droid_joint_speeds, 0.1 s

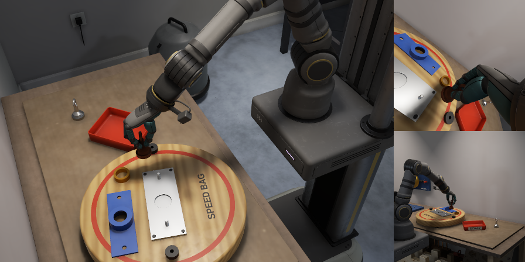R joints 20 15 30 107 -43 31 54, 542 26 1020, 0 0 -100, 96 -27 1, 4, tips 13 30 104, 18 45 105, 3 47 106. Torso joints 567. Base. Camera 706 725 1752, -28 -65 -70, -91 42 -2

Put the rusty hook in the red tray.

[0.81, 0.09, 0.28, -0.01, 0.24, -0.18, -0.62, 1.00, 0.000, 0.000, 0.000, 0.000, 0.000, 0.000, 0.000, 0.000, 0.000, -0.001, 0.000, 0.000, 0.00]
